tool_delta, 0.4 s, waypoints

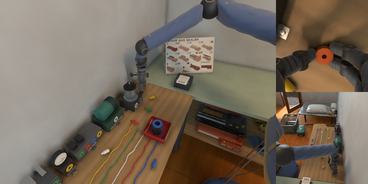R 1 705 862, 0 100 1, 11 -1 99, 21, tips 0 -21 174, 15 22 176, -15 23 176. Camera 725, -3 64 76, 100 5 0

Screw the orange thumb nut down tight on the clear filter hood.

R501497456501500500485t500513495i500489497m500488497
